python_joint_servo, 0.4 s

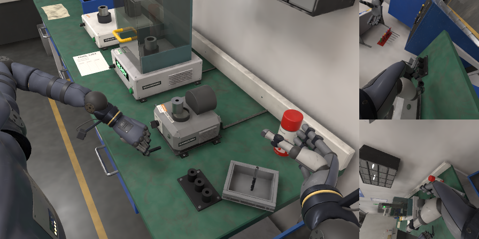R joints 51 36 -6 103 -91 71 -88, 566 -166 445, 0 100 8, 93 4 -38, 96, tips 15 -12 123, 21 106 124, 4 106 125, -13 107 122, -28 104 102. L joints 21 85 -41 131 83 -25 -37, 420 227 95, 40 -10 -91, -31 92 -23, 3, tips 14 -35 124, 16 -62 125, 6 -45 63, -10 -43 56, -22 -42 51. Torso joints 707. Camera 201 -424 834, 36 66 -66, 88 -48 0
right.servo_j([0.885, 0.629, -0.098, 1.804, -1.596, 1.240, -1.533])
right.gripper.move(0.096)
right.move_thumb(0.015, -0.012, 0.123)
right.move_index(0.021, 0.106, 0.124)
right.move_middle(0.004, 0.106, 0.125)
right.move_ring(-0.013, 0.107, 0.122)
right.move_little(-0.028, 0.104, 0.102)
left.servo_j([0.358, 1.479, -0.713, 2.295, 1.452, -0.437, -0.652])
left.gripper.move(0.003)
left.move_thumb(0.014, -0.035, 0.124)
left.move_index(0.016, -0.062, 0.125)
left.move_middle(0.006, -0.045, 0.063)
left.move_ring(-0.010, -0.043, 0.056)
left.move_little(-0.022, -0.042, 0.051)
torso.move(0.707)

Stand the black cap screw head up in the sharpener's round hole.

left.servo_j([0.391, 1.526, -0.662, 2.248, 1.625, -0.392, -0.480])
left.gripper.move(0.000)
left.move_thumb(0.020, -0.073, 0.104)
left.move_index(0.023, -0.024, 0.103)
left.move_ring(-0.011, -0.043, 0.056)
left.move_little(-0.021, -0.041, 0.051)
